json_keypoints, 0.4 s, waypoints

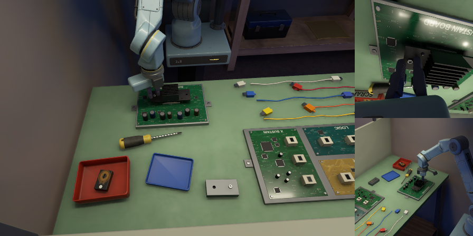R 543 -142 53, 0 0 -100, -42 91 0, 15. Camera 1055 -79 570, -61 1 -79, 5 100 -3
{"arm": {"points": [544.0, -141.8, 172.6, 550.7, -157.9, 52.6, 536.1, -126.0, 52.7]}}

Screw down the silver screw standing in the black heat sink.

{"arm": {"points": [539.6, -147.5, 171.9, 556.3, -150.9, 51.8, 522.0, -143.3, 51.9]}}
